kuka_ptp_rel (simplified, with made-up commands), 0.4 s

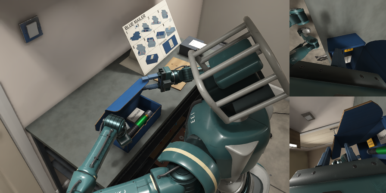R joints 33 70 -50 130 23 0 136, 441 -116 195, 59 80 -1, -3 1 -100, 43. L joints 80 55 -83 129 79 -70 146, 381 119 88, 19 -34 -92, 92 -27 28, 0. Torso joints 287. Base. Camera -71 588 979, 42 -57 -70, -80 -59 1

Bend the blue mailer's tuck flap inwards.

R: PTP_REL {A1 30.69, A2 5.72, A3 -27.90, A4 1.46, A5 11.41, A6 -1.25, A7 5.25}
R: GRIP(59.9)
L: PTP_REL {A1 2.08, A2 1.16, A3 2.13, A4 1.25, A5 2.71, A6 -1.94, A7 -0.17}
L: GRIP(15.0)
